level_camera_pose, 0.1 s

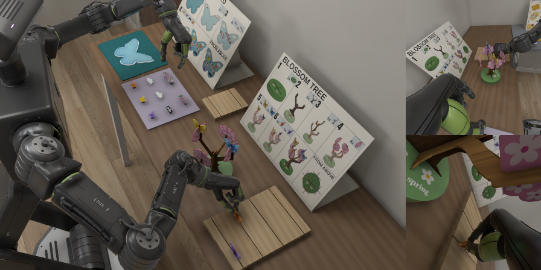R 87 1094 655, 34 78 -53, 89 -9 44, 0, tips 15 41 124, 16 54 125, 6 44 71, -10 40 64, -21 39 57. L -102 891 1077, -26 88 -39, -86 -3 50, 29, tips 15 -17 124, 15 -77 126, 6 -43 74, -10 -40 66, -21 -39 59. Base. Camera 1144, 0 76 65, 100 0 0
R522774414534578447589491544000t500500500i500500500m500500500r500500500l500500500 L474723519474588461414497550029t500500500i500500500m500500500r500500500l500500500 B500500500

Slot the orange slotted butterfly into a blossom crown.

R522770414t501509498i501492498m500500497r500500498l500500498 L474723519474588460414497550029
